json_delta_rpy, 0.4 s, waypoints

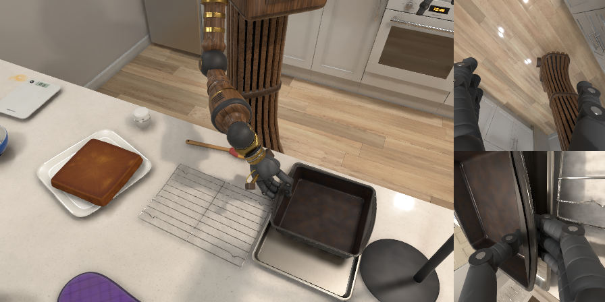R 688 -242 956, 46 45 -77, -55 -54 -64, 0, tips 0 -12 144, 23 3 144, 0 4 145, -23 4 145. L 435 370 1321, 0 0 -100, 0 -100 0, 126, tips 0 76 145, 23 -74 147, 0 -74 147, -23 -74 147. Camera 1218 -609 1818, -64 22 -74, 33 94 0

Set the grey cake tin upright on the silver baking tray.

{"right": {"position": {"x": -1.1, "y": -0.3, "z": 0.6}, "rotation": {"roll": 0.1, "pitch": 0.0, "yaw": 0.0}, "grip": 0.02, "thumb": {"thumb_x": 0.0, "thumb_y": -3.3, "thumb_z": -0.1}, "index": {"index_x": 0.0, "index_y": 3.1, "index_z": 0.1}, "middle": {"middle_x": 0.0, "middle_y": 3.0, "middle_z": 0.2}, "ring": {"ring_x": 0.0, "ring_y": 3.5, "ring_z": 0.2}}, "left": {"position": {"x": 0.0, "y": -0.1, "z": 0.1}}}
